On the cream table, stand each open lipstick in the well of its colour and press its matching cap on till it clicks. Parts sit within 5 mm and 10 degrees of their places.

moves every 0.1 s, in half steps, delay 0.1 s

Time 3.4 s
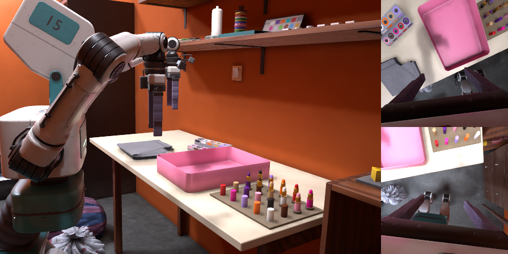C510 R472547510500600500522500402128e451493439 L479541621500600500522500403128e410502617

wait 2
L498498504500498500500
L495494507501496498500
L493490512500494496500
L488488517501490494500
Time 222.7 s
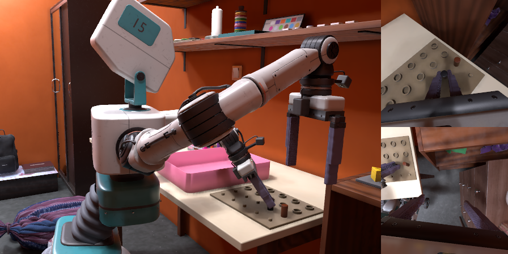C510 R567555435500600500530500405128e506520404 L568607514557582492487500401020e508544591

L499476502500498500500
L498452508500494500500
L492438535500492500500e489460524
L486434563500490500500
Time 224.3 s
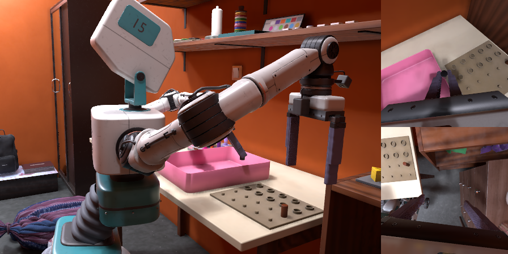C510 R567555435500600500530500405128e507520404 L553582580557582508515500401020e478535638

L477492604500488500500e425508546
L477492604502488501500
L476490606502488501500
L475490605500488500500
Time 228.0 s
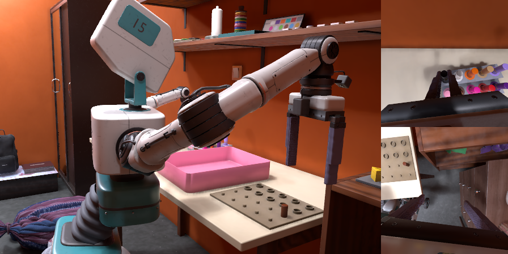C510 R567555435500600500530500405128e507520404 L517586733542582538567500426020e436547656

L500526500
L500516500
L500522500
L499526502
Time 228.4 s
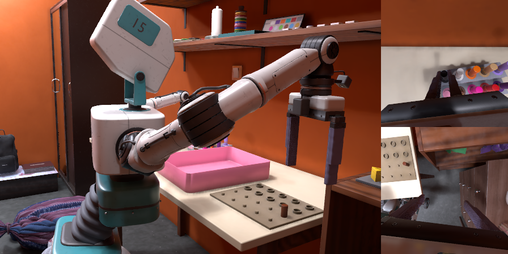C510 R566555434500600500530500405128e507520404 L517590733543582539567500426020e435548656

L497530501
L499534502
L499536502
L499540502
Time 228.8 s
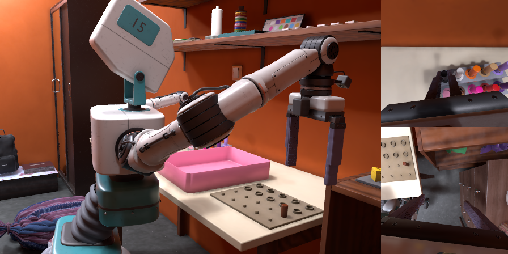C510 R566555434500600500530500405128e507520404 L517590733544581540567500426020e434549656

hold
hold
L501508503495500504500
L499508502495500504515
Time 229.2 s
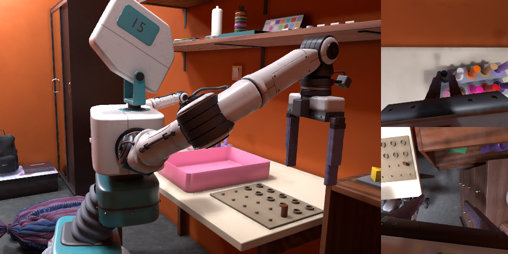C510 R566555434500600500530500405128e507520404 L517590732544580540567500426020e434549656

hold
hold
L502508501499500502500
L502494501
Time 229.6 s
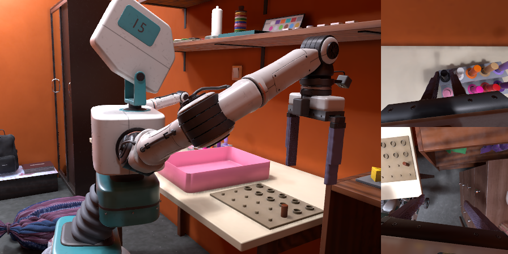C510 R566555435500600500530500405128e506521404 L517591733543582538567500426035e435549656

L501472498500504500500
L501450494499508502500
L505430473501512503500
L514422449501516503500
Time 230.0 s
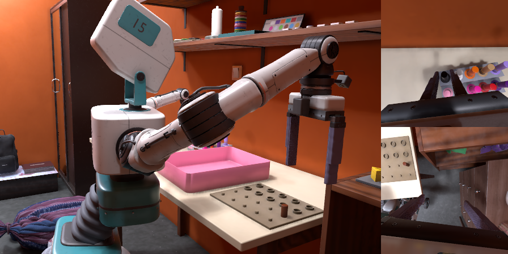C510 R567554435500600500530500405128e507520404 L517586732543582537565500424035e436547656

L519436424501518503500
L524456406499518502500
L525474400499516502500
L527486396499516502500e479498500
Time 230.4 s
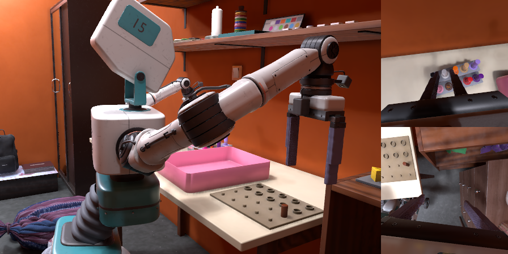C510 R567555435500600500530500405128e507520404 L521572717546583532555502416035e433545656

L526496394498518504500e482498499
L527500392498518504500
L527506392498518504500
L527508392497518501500
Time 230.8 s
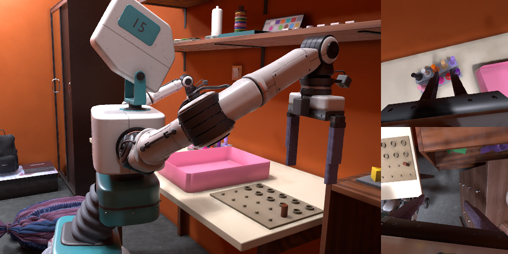C510 R566554435500600500530500405128e507520404 L527570694548584526544503410035e430545656

L526512394496518503500
L526512394498518504500
L529512393499518502500
L529512393499518502500e519492499
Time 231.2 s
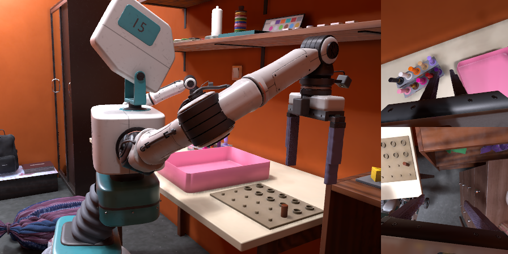C510 R567555435500600500530500405128e507520404 L533571670550585519531503405035e431545656

L528512395498518504500e526488498
L526512394498518504500e533490498
L526514394499518502500e539492496
L526512394499518502500e542486494
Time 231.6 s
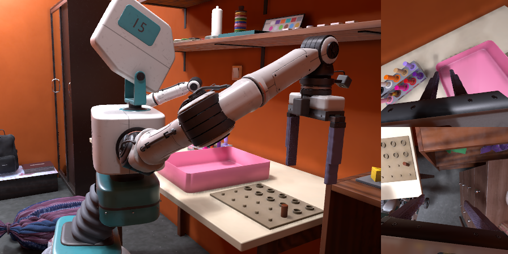C510 R567554435500600500530500405128e507520404 L539574647550586512519503402035e437543655

L526512394499518502500
L528510395499518502500
L528512395498518504500
L526512394498518504500
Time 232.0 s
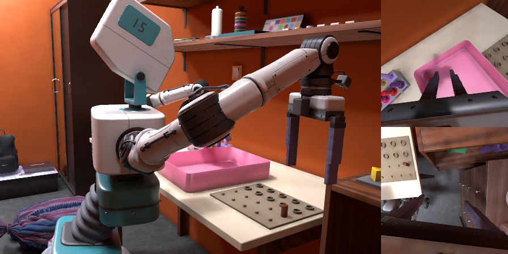C510 R567555435500600500530500405128e507520404 L545577623550586506505504400035e448541653

L526512394499518502500e563486477
L525512395499518502500e563484473
L525512395499518502500e566486468
L526512394499518502500
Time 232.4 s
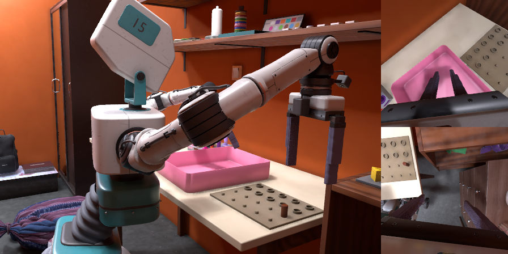C510 R567555435500600500530500405128e507520404 L550579600548588499492503400035e462538648

L526510394499518502500
L528510395499518502500
L527510396499516502500e566492447
L525512395499516502500e561490442
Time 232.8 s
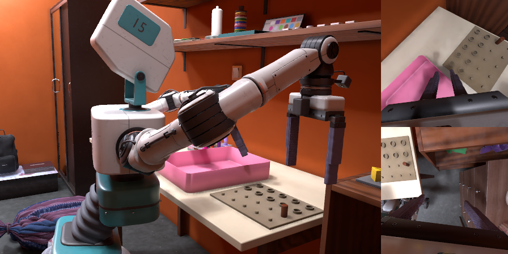C510 R567555435500600500530500405128e507520404 L556582576546588493479503402035e478536638

L526512394499518502500e559494439
L526512394499518502500
L525514395499518502500
L525514395500518500500
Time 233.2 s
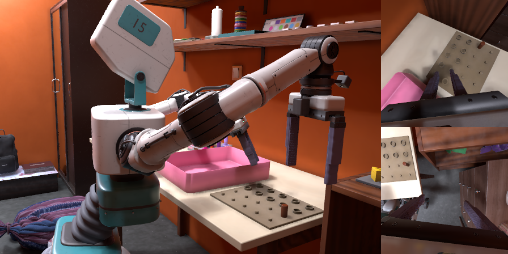C510 R567555435500600500530500405128e507520404 L562585553543589487466502406035e492534624

L527514396500518500500
L527516396497516501500e540504419
L525520395497516501500
L525522395500518500500
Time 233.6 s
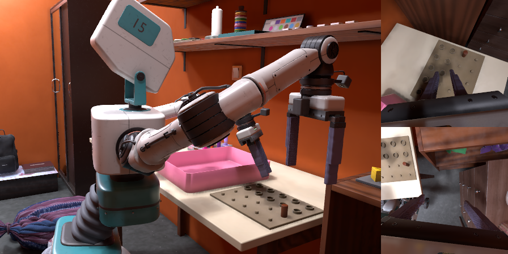C510 R567555435500600500530500405128e507520404 L568588530539590481454501411035e502536606

L526528398499518502500
L525532404499516502500
L521534425500514500500
L514532449498510499500
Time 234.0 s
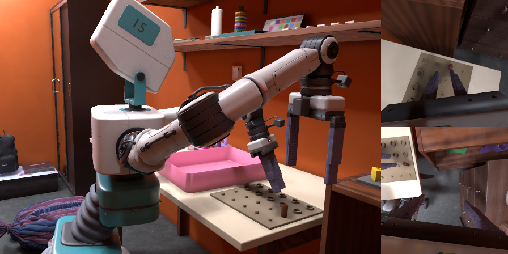C510 R567555435500600500530500405128e507520404 L573594508534591476443500418035e508541586

L508520477
hold
L500500500
hold
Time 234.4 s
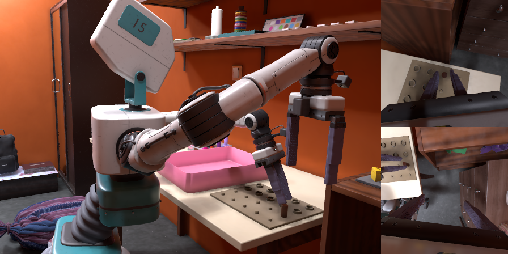C510 R567555435500600500530500405128e507520404 L575599501533591474439499421035e509544579

L500502500
L502516501e501500498
L504534502
L502540501
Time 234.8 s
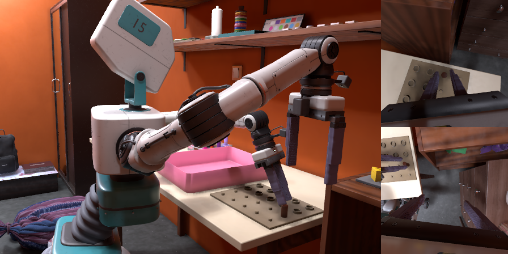C510 R567555435500600500530500405128e507521404 L575600501534591474439500421035e509544579

L500538500
L500522500
L500508500
hold
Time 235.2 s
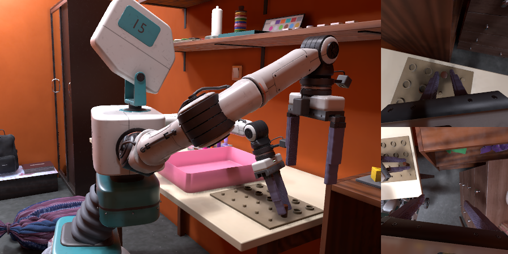C510 R567555435500600500530500405128e507521404 L575608501534590474439500421035e509548580

L500500500500502500465
hold
hold
hold
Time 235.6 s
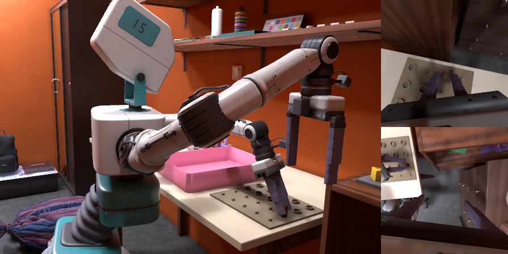C510 R567555435500600500530500405128e507521404 L575608501533590474439500421027e509548580

hold
hold
L500496500
L499476502500496500500
L498454508500494500500
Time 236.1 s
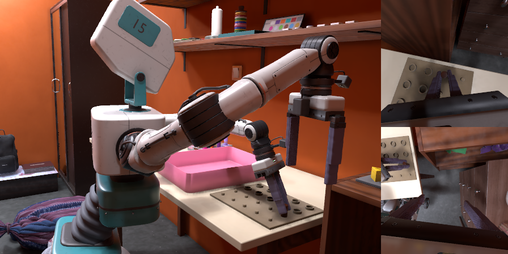C510 R567555435500600500530500405128e507521404 L575607501533590474439500421020e509548580

L492440532500492500500
L483436561500490500500
L477448583500488500500e486464579
L474462593501488503500e479468584
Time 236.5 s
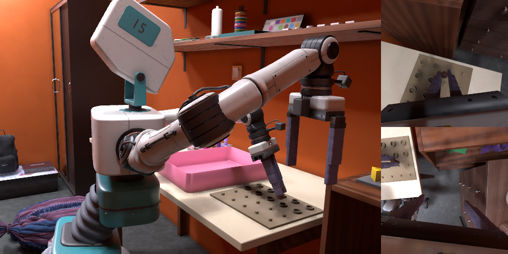C510 R567555435500600500530500405128e507521404 L573594510536590476445500417020e508542587

L471476598501490503500
L470482600502490501500
L472486601502488501500
L472488601501488503500
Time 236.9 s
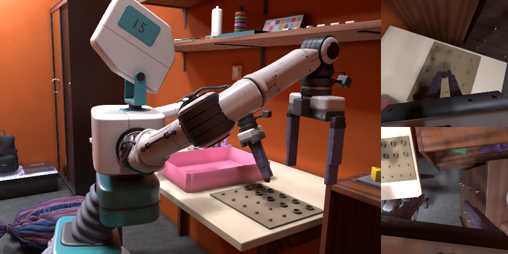C510 R567555435500600500530500405128e507521404 L567588531538590479452500412020e502537606

L472490601499488502500e454496580
L471494603500488500500e449498577
L471496603502490501500e445500570
L472496601501490503500e444504565
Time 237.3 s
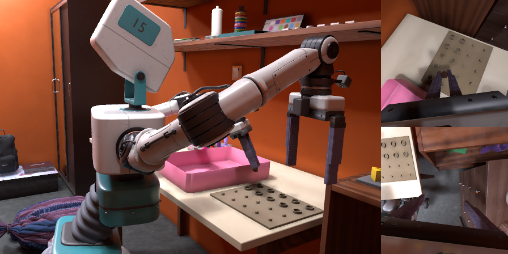C510 R566555435500600500530500405128e507520404 L560586554540590483460500408020e492537624

L472496601501488503500e442506560
L472496601502488501500e436508558
L472496601500488500500e432508554
L472496601500488500500
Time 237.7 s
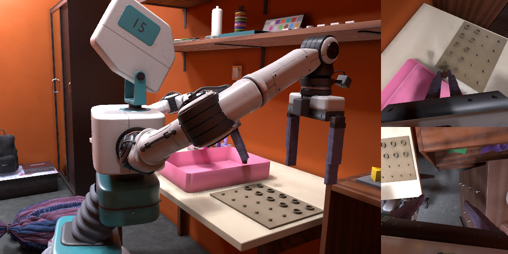C510 R567555435500600500530500405128e506520404 L554585576541590486468500405020e479538638

L469498602501488503500
L469498602501490503500
L472496601502490501500
L472496601502488501500
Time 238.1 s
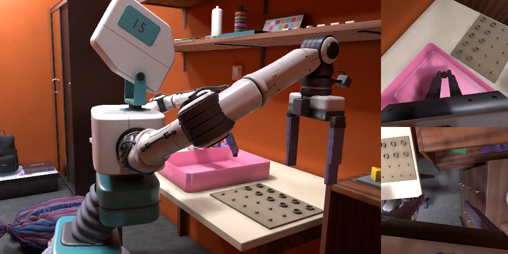C510 R567555435500600500530500405128e507520404 L548585599541591489476499403020e463541648

L472496601500488500500e433506523
L472496601500488500500
L472494601502488501500
L472496601502488501500
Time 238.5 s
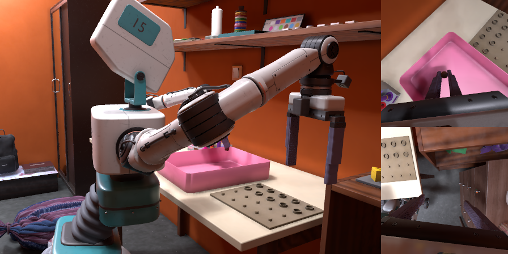C510 R566554435500600500530500405128e507520404 L542584621542591493485499401020e448543654

L471498603500488500500
L472496601500488500500
L472494601502488501500
L472496601502488501500
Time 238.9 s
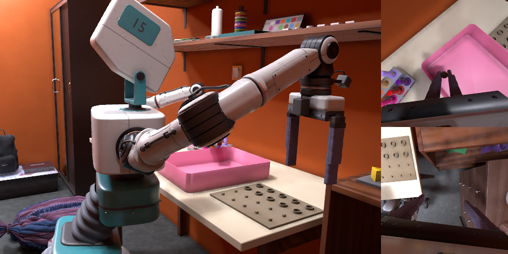C510 R566555435500600500530500405128e506520404 L535583643542591496493499400020e438546655

L472498601500488500500
L471498603501488498500
L471498603503488499500e482496499
L470498600502488501500
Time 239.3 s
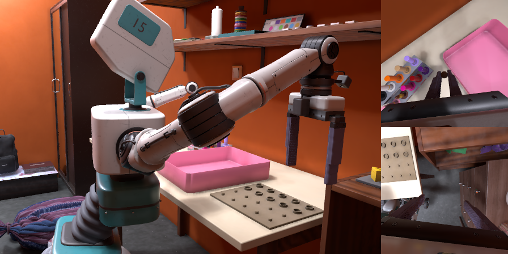C510 R567555435500600500530500405128e506520404 L529582666543590500502499400020e431548656

L472498601502488501500
L471502603502488501500
L472506601502488501500
L473508599503488499500
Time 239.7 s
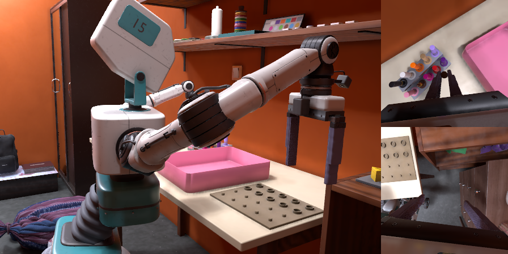C510 R567555435500600500530500405128e507520404 L523582688542591504511499401020e431547656

L473514599503488499500
L473518595500488500500
L479524575500490500500
L488528551503492499500
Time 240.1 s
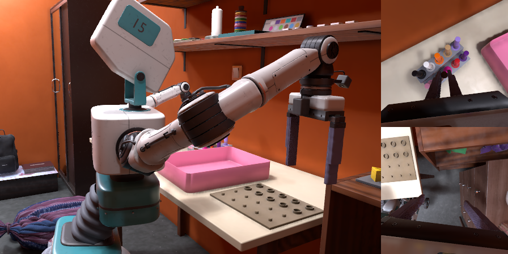C510 R567555435500600500530500405128e507520404 L517585709542591507519498402020e435547656

L495518525
L498504508
hold
L500500500
L500502500
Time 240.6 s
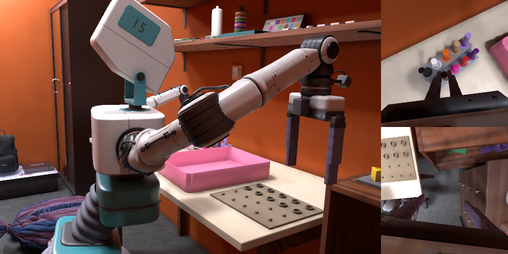C510 R567555435500600500530500405128e507520404 L516589714542590509521500402020e437547656

L499510497
L496520495
L496530498
L500532500
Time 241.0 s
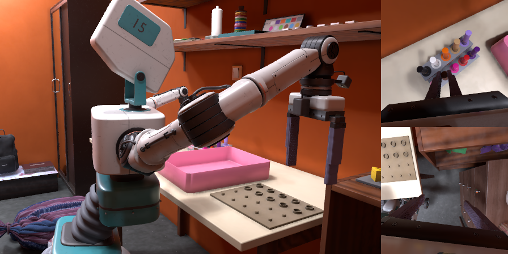C510 R567555435500600500530500405128e507520404 L515592714542590509521500402020e436548656

L500532500
L500530500
L500522500
L498514499
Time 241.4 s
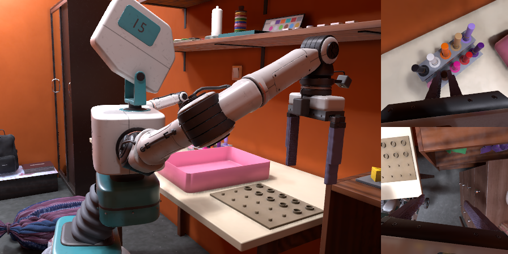C510 R566555435500600500530500405128e507520404 L515598714542590509521500402020e434551656

L498520499
L497526501
L497532501
L497536501
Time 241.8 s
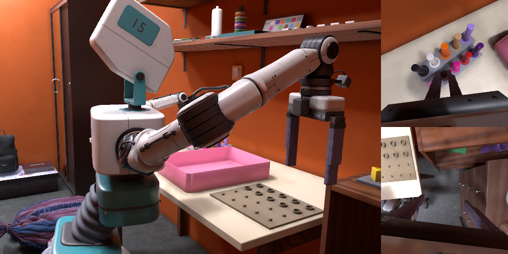C510 R566555434500600500530500405128e507520404 L515598714544589510521500402020e433551656

L497538501
hold
L497538501
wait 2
L497522501
L497510501496500507515
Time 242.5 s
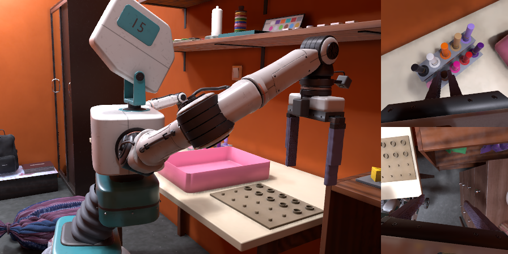C510 R566555434500600500530500405128e506521404 L515598714544589510522501402020e432551656

L498506499
L498506499
hold
L500498500
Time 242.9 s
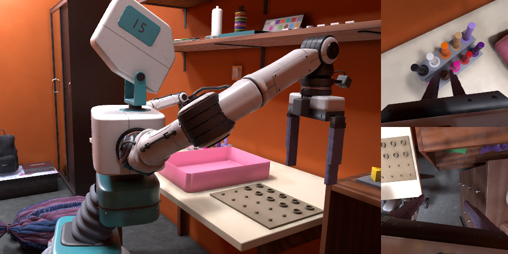C510 R567555435500600500530500405128e507521404 L515599714542590509522500402035e434551656

L500480500
L500458500
L498432499
L494416499
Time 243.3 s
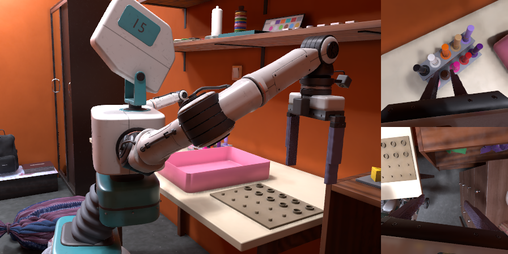C510 R567554435500600500530500405128e507520404 L515594714542591509522499402035e435550656

L482410495
L470414493
L448428490
L437444486
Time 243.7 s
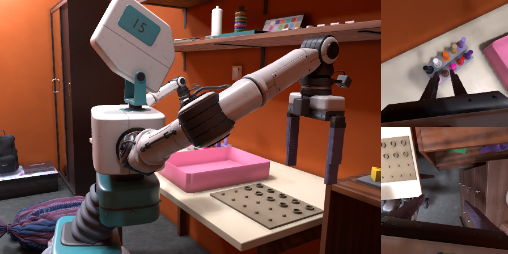C510 R567555435500600500530500405128e507520404 L511575713542591509521500402035e437544655

L440464488
L455480491
L476492494
hold
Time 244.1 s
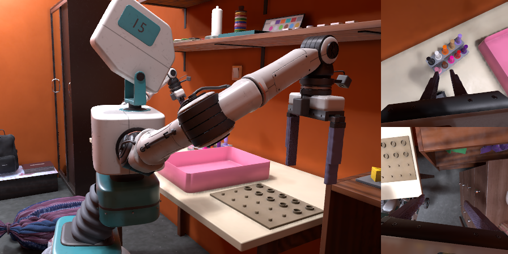C510 R566555435500600500530500405128e507520404 L499566710542590509522500402035e429544655

hold
hold
hold
hold
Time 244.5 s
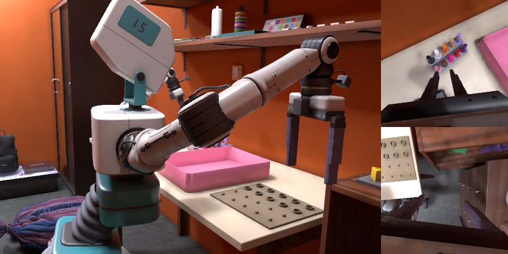C510 R567555435500600500530500405128e507520404 L498566710541591509522500402035e428544655

hold
hold
hold
hold
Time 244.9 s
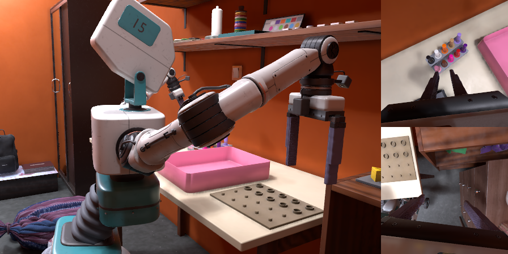C510 R567555435500600500530500405128e507520404 L498566710541591509522500402035e428544655

hold
hold
hold
hold
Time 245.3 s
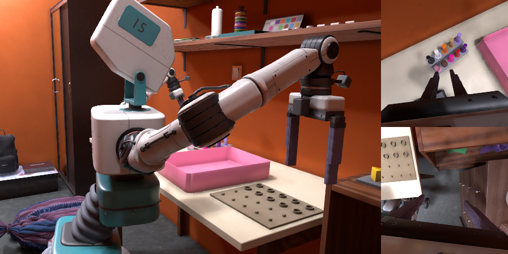C510 R567555435500600500530500405128e507520404 L498566710541591509522500402035e428544655

done
